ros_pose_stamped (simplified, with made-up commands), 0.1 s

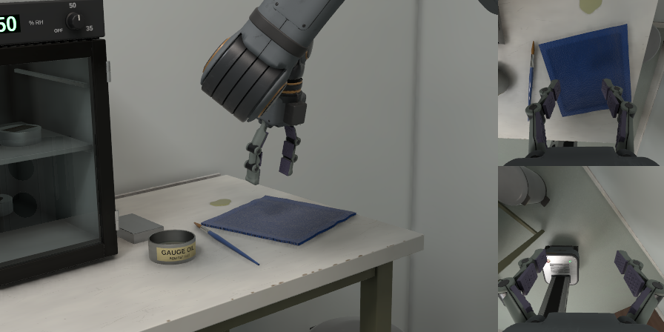R 641 -216 889, 0 0 -100, 0 -100 0, 106. L 428 399 855, 14 16 -98, 76 -65 0, 70. Camera -960 295 1213, 96 10 -24, 10 -100 -2
right_pose: {position: {x: 0.6408, y: -0.2161, z: 0.8891}, orientation: {x: 1.000, y: 0.000, z: -0.001, w: 0.001}}
right_gripper: {position: 0.1059}
left_pose: {position: {x: 0.4278, y: 0.3995, z: 0.8547}, orientation: {x: -0.903, y: -0.416, z: -0.096, w: 0.042}}
left_gripper: {position: 0.0696}

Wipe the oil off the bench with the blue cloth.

right_pose: {position: {x: 0.6409, y: -0.2161, z: 0.8891}, orientation: {x: 1.000, y: 0.000, z: 0.000, w: 0.001}}
left_pose: {position: {x: 0.4300, y: 0.3966, z: 0.8454}, orientation: {x: -0.903, y: -0.416, z: -0.096, w: 0.042}}
